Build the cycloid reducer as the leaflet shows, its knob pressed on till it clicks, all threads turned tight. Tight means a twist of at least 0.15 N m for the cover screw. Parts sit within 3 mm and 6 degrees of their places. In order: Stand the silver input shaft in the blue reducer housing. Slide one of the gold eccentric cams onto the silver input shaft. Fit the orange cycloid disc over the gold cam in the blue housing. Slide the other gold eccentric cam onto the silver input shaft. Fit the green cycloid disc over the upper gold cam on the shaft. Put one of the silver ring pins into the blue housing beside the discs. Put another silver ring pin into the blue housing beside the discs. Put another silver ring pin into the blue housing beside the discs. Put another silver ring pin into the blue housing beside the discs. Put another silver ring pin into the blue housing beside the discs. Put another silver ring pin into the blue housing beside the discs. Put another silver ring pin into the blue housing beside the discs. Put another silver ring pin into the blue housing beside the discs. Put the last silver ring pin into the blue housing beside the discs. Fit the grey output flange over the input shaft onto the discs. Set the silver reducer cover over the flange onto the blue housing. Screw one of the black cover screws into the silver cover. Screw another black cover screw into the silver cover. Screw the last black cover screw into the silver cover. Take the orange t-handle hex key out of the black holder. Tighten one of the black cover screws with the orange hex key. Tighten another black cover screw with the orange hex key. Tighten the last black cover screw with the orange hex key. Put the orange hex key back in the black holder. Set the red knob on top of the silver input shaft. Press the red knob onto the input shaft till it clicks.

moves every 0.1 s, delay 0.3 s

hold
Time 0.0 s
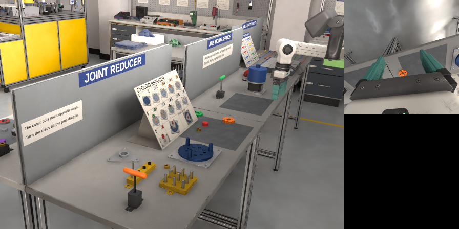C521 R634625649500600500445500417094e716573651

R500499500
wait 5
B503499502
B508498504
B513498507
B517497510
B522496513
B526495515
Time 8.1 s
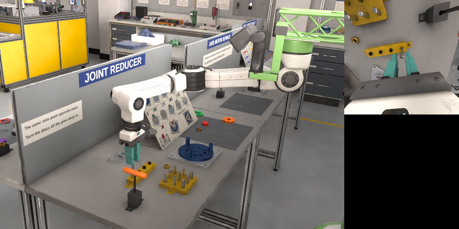C521 R474657529500600500455500411023e528592591

hold
R500500500
hold
hold
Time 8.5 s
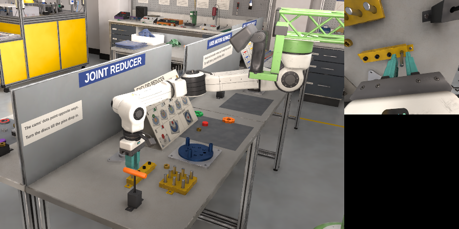C521 R474664529500600500455500410023e528597591

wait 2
R501504500
R501509499
R501513499
R501514499
R501512500
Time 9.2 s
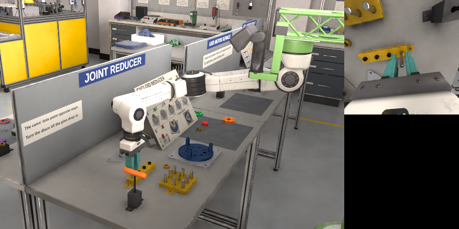C521 R474665529500600500455500410023e528597591

R500508500
R500504500
hold
hold
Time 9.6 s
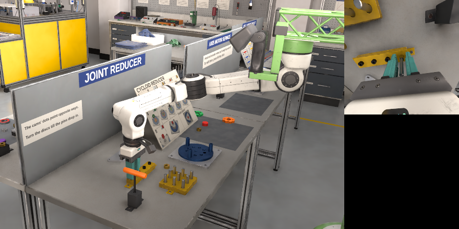C521 R474671529500600500455500410023e529600590

R500499500500500500476
hold
R500500500
hold
hold
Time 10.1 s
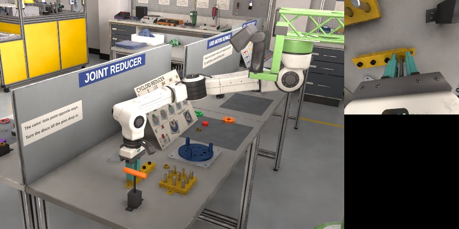C521 R474671529500600500455500410023e529601589

hold
hold
hold
R501498500
R501497500
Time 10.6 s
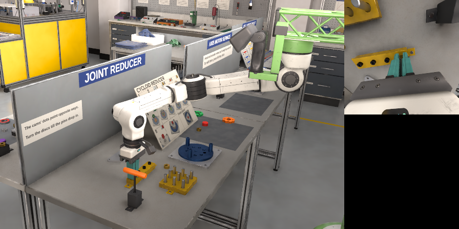C521 R474671529500600500455500410009e529601589

R501495500
R500494500
hold
hold
